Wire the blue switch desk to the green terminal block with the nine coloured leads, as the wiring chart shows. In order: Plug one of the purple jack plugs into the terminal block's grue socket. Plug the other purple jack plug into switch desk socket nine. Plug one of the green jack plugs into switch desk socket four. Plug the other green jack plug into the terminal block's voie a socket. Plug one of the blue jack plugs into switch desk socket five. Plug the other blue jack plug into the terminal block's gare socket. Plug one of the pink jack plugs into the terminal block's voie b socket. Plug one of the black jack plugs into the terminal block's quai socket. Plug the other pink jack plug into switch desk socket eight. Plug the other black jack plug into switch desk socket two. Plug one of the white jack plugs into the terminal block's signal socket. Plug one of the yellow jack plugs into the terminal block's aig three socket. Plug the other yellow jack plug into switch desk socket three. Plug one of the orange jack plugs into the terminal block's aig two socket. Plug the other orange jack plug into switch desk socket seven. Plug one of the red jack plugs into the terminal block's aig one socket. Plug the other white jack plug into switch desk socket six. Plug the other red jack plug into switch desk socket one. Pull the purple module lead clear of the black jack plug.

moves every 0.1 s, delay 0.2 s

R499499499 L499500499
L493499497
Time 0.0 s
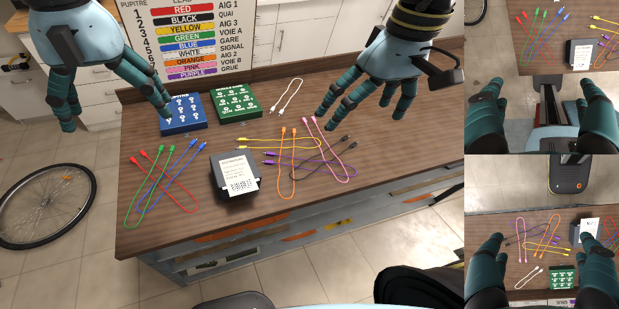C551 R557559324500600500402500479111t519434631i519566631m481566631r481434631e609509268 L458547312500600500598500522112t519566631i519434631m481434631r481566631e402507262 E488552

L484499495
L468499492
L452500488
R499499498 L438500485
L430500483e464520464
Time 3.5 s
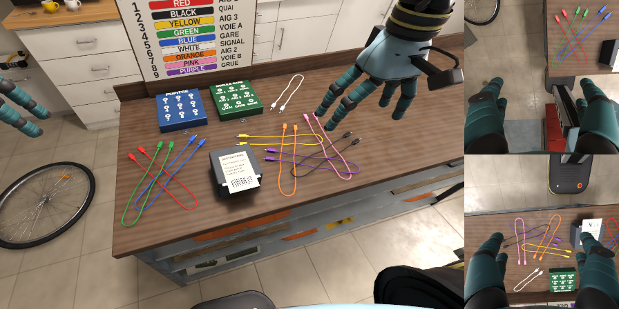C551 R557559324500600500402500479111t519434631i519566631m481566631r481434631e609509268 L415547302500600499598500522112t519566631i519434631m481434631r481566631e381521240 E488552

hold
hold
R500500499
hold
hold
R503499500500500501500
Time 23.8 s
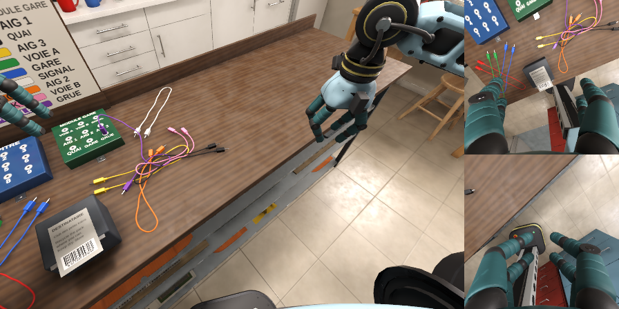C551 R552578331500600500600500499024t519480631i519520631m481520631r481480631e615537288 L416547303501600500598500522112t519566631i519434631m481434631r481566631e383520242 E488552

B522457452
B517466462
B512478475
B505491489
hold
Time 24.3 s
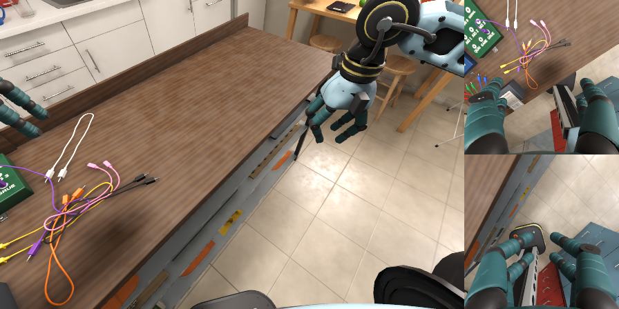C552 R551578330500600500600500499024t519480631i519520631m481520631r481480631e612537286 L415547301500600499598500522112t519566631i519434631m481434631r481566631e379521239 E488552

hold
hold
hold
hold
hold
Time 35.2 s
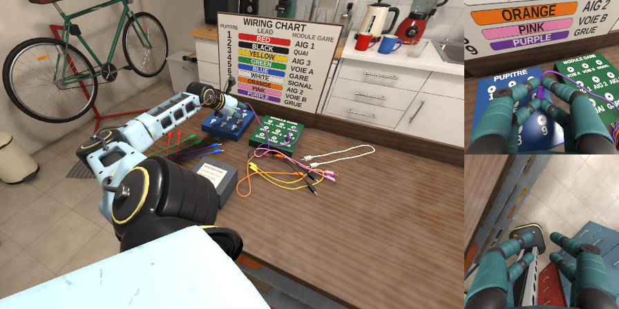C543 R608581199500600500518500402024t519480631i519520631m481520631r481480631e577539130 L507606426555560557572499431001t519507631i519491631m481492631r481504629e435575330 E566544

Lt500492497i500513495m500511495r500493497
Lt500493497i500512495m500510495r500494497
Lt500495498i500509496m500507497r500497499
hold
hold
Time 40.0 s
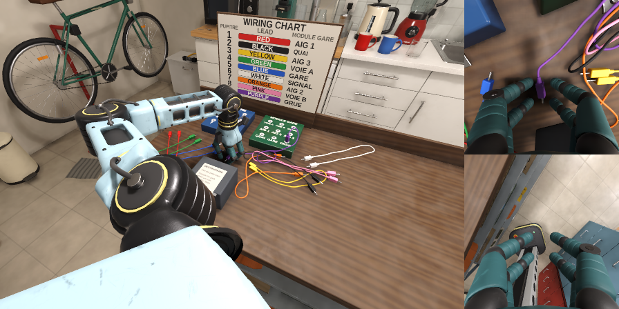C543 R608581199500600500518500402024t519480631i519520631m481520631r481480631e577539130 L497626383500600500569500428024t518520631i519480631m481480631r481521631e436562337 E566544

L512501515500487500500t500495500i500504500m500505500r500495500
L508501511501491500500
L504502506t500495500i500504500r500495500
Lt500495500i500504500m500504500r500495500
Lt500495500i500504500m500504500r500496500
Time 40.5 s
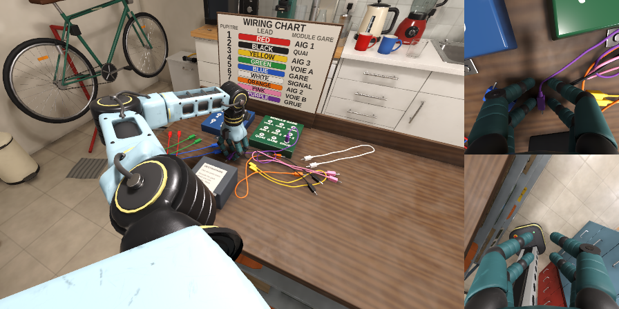C543 R608581199500600500519500402024t519480631i519520631m481520631r481480631e577539130 L501626389500600500579500439017t518516631i519483631m481484631r481517631e442559342 E566544

Lt500495500i500504500m500504500r500496500
Lt500495500i500504500m500505500r500495500
Lt500495500i500504500m500499500r500499500
Lt500495500i500504500m500499500r500500499
Lt500495500i500504500
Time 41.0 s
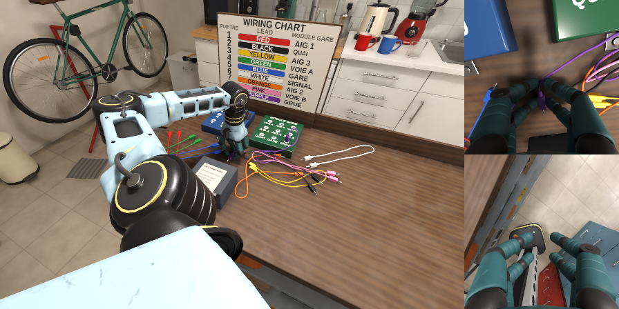C543 R608581199500600500518500402024t519480631i519520631m481520631r481480631e577540131 L501626389500600500579500439006t518509631i519488631m481487631r481514631e442559342 E566544

L498502500t500495500i500505500
Lt500494500i500505500
Li500506500r500501501
Li500507499
Li500509499
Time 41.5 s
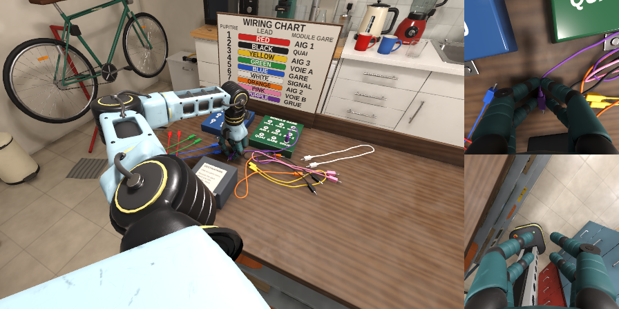C543 R608581199500600500518500402024t519480631i519520631m481520631r481480631e577540131 L501625389500600501579500439000t518505632i519490632m481486631r481514631e442559342 E566544

Lt500492497i500510496m500507498r500494498
Lt500482490i500524486m500521490r500479490
Lt500474483i500535475m500532481r500468481
Lt500472481i500539471m500534478r500465478
Lt500474482m500533478r500466478
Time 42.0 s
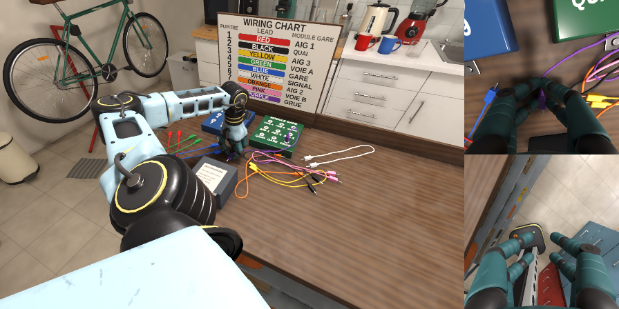C543 R608581199500600500518500402024t519480631i519520631m481520631r481480631e577539131 L501625389500600501579500439000t518504633i519492633m481489630r481513631e442559342 E566544

Li500538472
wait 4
L499503499
L499504499
L499505499
hold
hold
hold
L499505499498500500500
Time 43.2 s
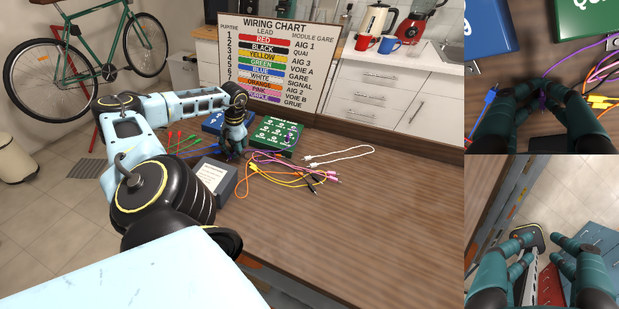C543 R608581199500600500518500402024t519480631i519520631m481520631r481480631e577539131 L501626390500600501580501439000t518502631i519493632m481490630r481512630e442559342 E566544

L499504499498500501500
L500503499497500501500
L500499499
L500489499499500500500
L500475501502501498500e495504496
L501454505507501494500e490506492
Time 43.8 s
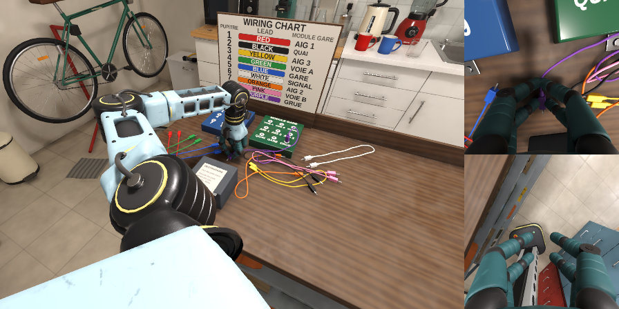C543 R608581199500600500518500402024t519480631i519520631m481520631r481480631e577539130 L501625389499600499580500440000t518502631i519493632m481490630r481512630e443559342 E566544

L504440510512502490500e488508490
R499500498 L508435519518503486500e489508490
L512437528523503482500e490509490
L516445538526504479500e493510492
L518454544528504477500
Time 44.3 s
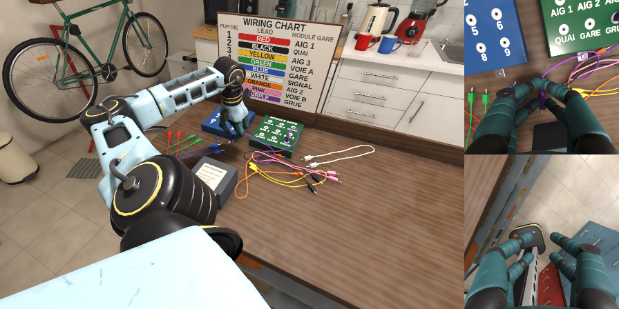C543 R608580199500600500518500402024t519480631i519520631m481520631r481480631e577540130 L504605394512598514578499437000t518502631i519493632m481490630r481512630e439561339 E566544

L519467551528504476500
L518481554528504476500
L505504551525504478500e495517490
L492524543522503481500e491522484
L483537530516502486500e491523483
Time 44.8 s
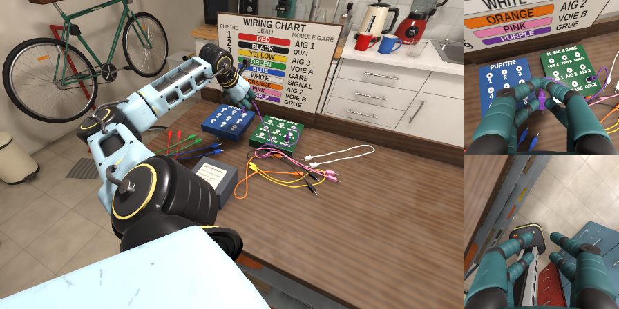C543 R608581199500600500518500402024t519480631i519520631m481520631r481480631e577539130 L512590415543577546574499433000t518502631i519493632m481490630r481512630e437565336 E566544

L481541517510501492500e493520485
L486536508506500496500
L492528502
L497518500
L499510499
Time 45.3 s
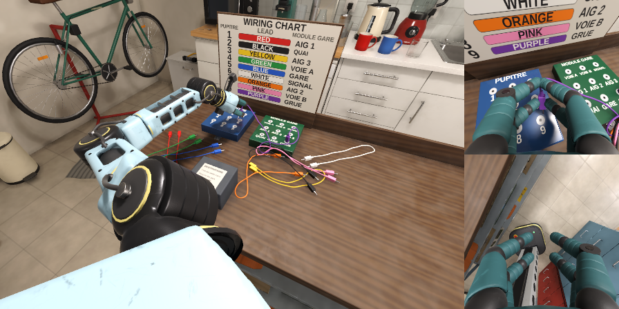C543 R608581199500600500518500402024t519480631i519520631m481520631r481480631e577539130 L508604426555561557572500431000t518502631i519493632m481490630r481512630e434573331 E566544

L499504499
hold
hold
hold
hold
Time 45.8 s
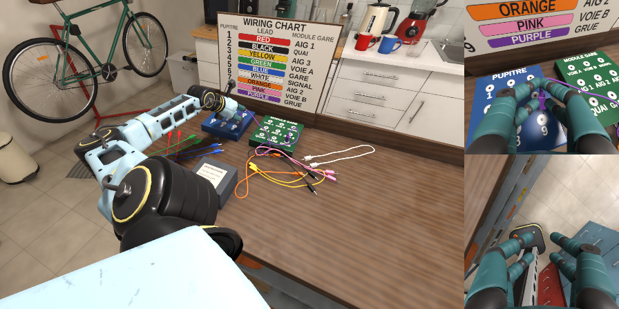C543 R608581199500600500519500402024t519480631i519520631m481520631r481480631e577539130 L507608426555560558572500431000t518502631i519493632m481490630r481512630e434574330 E566544

hold
L499498499
hold
hold
hold
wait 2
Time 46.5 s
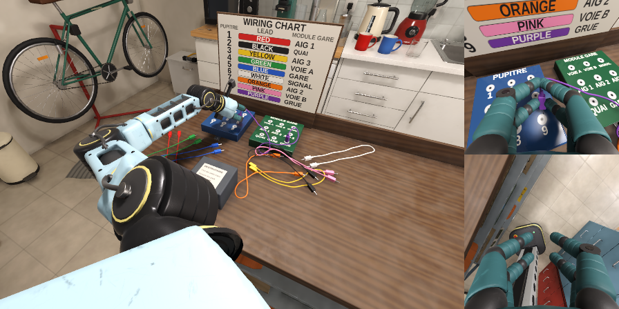C543 R608581199500600500518500402024t519480631i519520631m481520631r481480631e577539130 L507608426555560558572500431000t518502631i519493632m481490630r481512630e434574330 E566544

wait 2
L498502497
L496505495
L496506495
L497505496
L498504497
L498503497
L497503497
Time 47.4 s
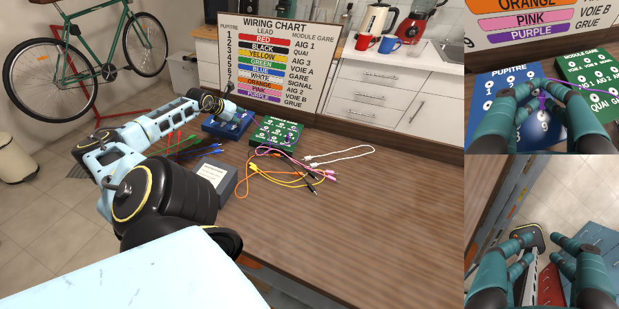C543 R608581199500600500518500402024t519480631i519520631m481520631r481480631e577539130 L506610425555560558572500431000t518502631i519493632m481490630r481512630e433574329 E566544

L496503496
L495503495
L494502494
L492502493499500500500
L491503492e496505492
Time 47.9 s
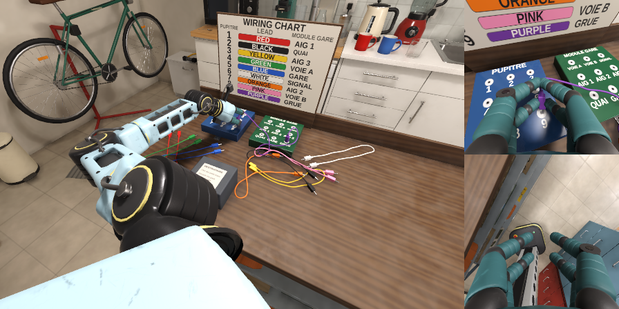C543 R608581199500600500518500402024t519480631i519520631m481520631r481480631e577540130 L505610424555560558572500431000t518502631i519493632m481490630r481512630e432574328 E566544

L493503493
L495504494
L497506496
L498507498
hold
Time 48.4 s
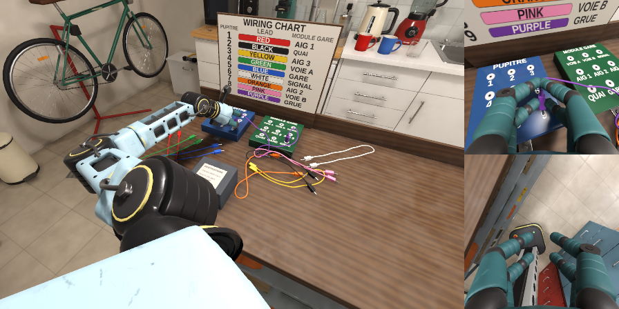C543 R608581199500600500518500402024t519480631i519520631m481520631r481480631e577540130 L503611421555560558572500431000t518502631i519493632m481490630r481512630e431576326 E566544

hold
hold
hold
L499497499
L500491499
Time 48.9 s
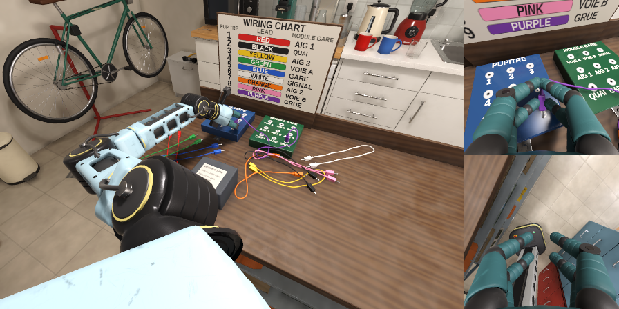C543 R608581199500600500518500402024t519480631i519520631m481520631r481480631e577540130 L503612421555560558572500431000t518502631i519493632m481490630r481512630e431576325 E566544

L501485500
L502481502t500477485i500535475m500530481r500470481
L505482505e504497507
L507486507t501475483i500538472m500533478r500467478e507498510
L508497509
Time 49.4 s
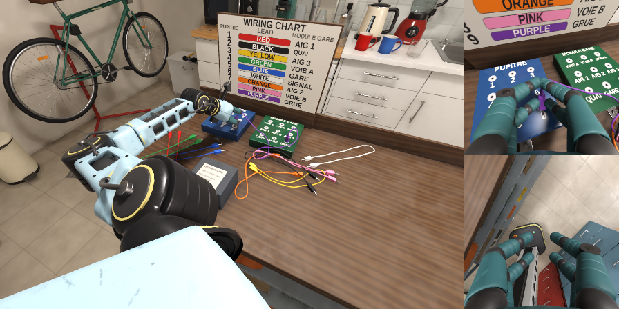C543 R608581199500600500518500402024t519480631i519520631m481520631r481480631e577540130 L503607421555560558572500431000t518502631i519493632m481490630r481512630e431575326 E566544

L507508509
L504511506
L502508503
L500503500t500477485i500534475m500530481r500469481
Lt500484489i500526483m500522488r500477488
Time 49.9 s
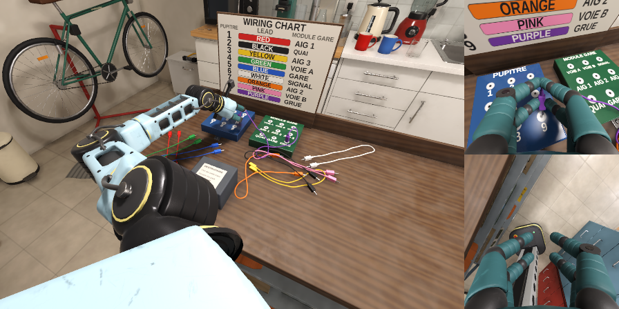C543 R608581199500600500518500402024t519480631i519520631m481520631r481480631e577539130 L506608425555560557572500431000t519502631i519493632m481490630r481512630e433574329 E566544

Lt500490494i500517490m500513494r500486494
Lt500497498i500507497m500504499r500496499
Lt500498498i500505497m500503499r500497499
Lt500498498
Li500505497
hold
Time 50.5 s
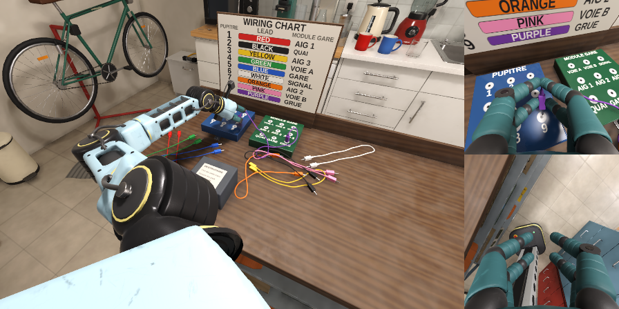C543 R608581199500600500518500402024t519480631i519520631m481520631r481480631e577539130 L507609425555560558572500431000t519504631i519492632m481489631r481513631e433574330 E566544

hold
L499501499
L498502499
L498503499t500498499i500504498
L498503498
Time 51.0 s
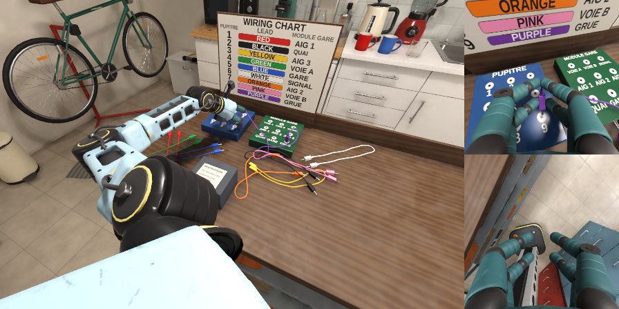C543 R608581199500600500518500402024t519480631i519520631m481520631r481480631e577539130 L507609425555560558572500431000t519504630i519492631m481489631r481513631e433574330 E566544

L498503498
L498503497
L497502497
L497501497
L497500497
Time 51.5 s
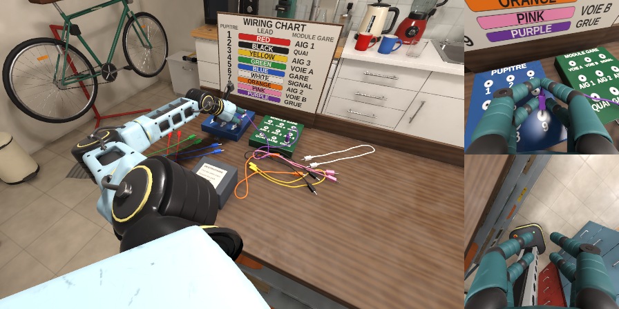C543 R608581199500600500518500402024t519480631i519520631m481520631r481480631e577539130 L506610425555560558572500431000t519504630i519491631m481489631r481513631e433574329 E566544

L497499496
Lt500493497i500511495m500510496r500489496
L498499497t500484491i500524486m500523488r500476488
L498499497t500476485i500535475m500534478r500466478
Lt500476484i500535474m500534477r500466477
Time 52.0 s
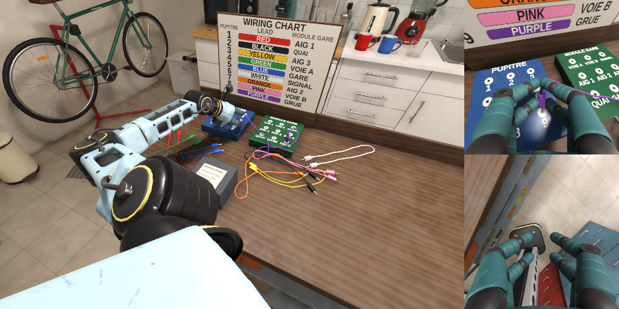C543 R608581199500600500518500402024t519480631i519520631m481520631r481480631e577539130 L505611424555560558572500431000t519504630i519492631m481489631r481513631e432574328 E566544

L497500497t500476485i500535475m500533477r500467478
L496500497i500536475
L495500495t500476485
L493501494i500537474e497505494
L493502493
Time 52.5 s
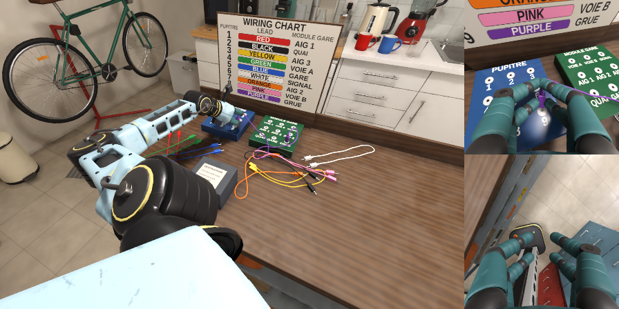C543 R608581199500600500518500402024t519480631i519520631m481520631r481480631e577539130 L504611423555560558572500431000t519502630i519492631m481490630r481511630e432574327 E566544

L494503493t500476485
L496506495t500475485i500538473
L496508497
hold
hold
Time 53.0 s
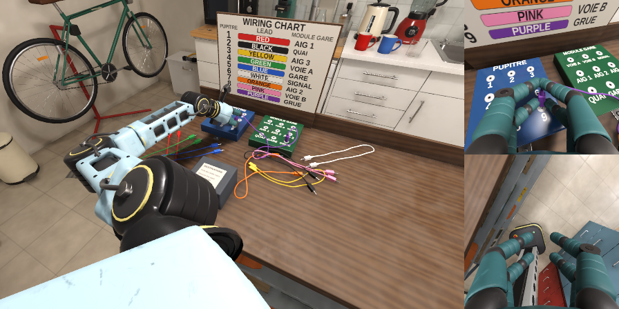C543 R607581199500600500518500402024t519480631i519520631m481520631r481480631e577539130 L503610422556559558572500431000t519501630i519492631m481490630r481511630e430576326 E566544

hold
L499504501
L500501503
L502500505
L503501506
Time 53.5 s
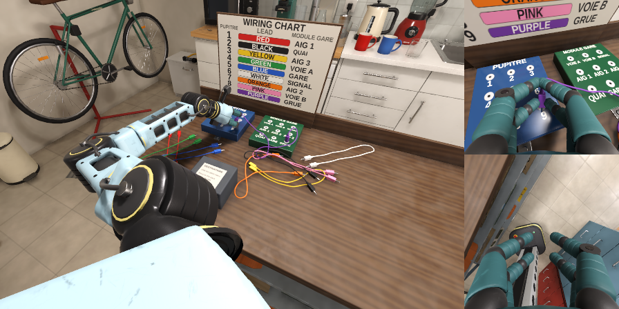C543 R608581199500600500519500402024t519480631i519520631m481520631r481480631e577539131 L503611422556560558572500431000t519501631i519492632m481490630r481511630e431576326 E566544

L505501506
L505501506
L506495506t500476484i500538472
L506490506t500482488i500531480m500526485r500473485
Lt500481488r500474485
